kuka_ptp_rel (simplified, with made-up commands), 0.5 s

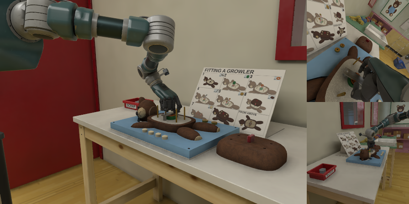R joints 77 56 -103 97 56 -100 154, 494 -360 52, 8 -5 -100, -26 -97 2, 18, tips 17 24 106, 17 69 108, 6 44 65, -10 42 58, -22 41 52. Torso joints 752. Base. Camera -390 -808 308, 84 51 -20, 51 -86 -2

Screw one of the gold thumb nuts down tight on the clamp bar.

PTP_REL {A1 6.18, A2 1.46, A3 2.72, A4 0.86, A5 6.76, A6 -7.52, A7 -7.09}
GRIP(19.4)
SET_middle({middle_x 0.0, middle_y -0.1, middle_z 5.4})
SET_ring({ring_x 0.1, ring_y -1.3, ring_z 5.2})
SET_little({little_x 0.0, little_y -0.5, little_z 3.0})
